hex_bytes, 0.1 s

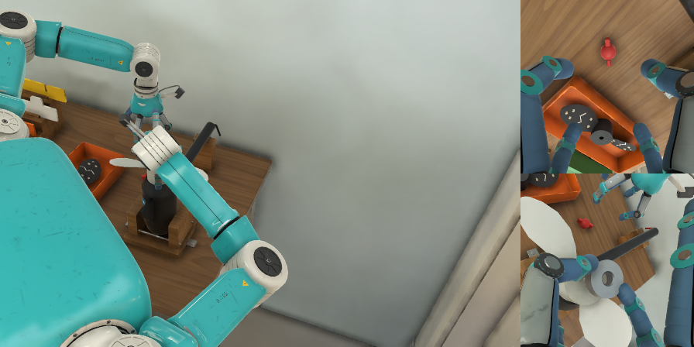R -151 810 943, -12 64 76, 99 0 16, 27, tips 0 -20 122, 83 0 119, 0 21 122, -83 0 119. L -206 925 1144, -1 100 0, 95 1 -32, 79, tips 0 47 123, 47 0 123, 0 -46 123, -47 0 123. Base. Camera 1877, 7 67 74, 100 -10 0

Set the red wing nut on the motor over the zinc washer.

7CA80282E800800800E6C8008008008008008008008008008008008008088019347F77F47A45EE800800800800800800800800800800800800800800800
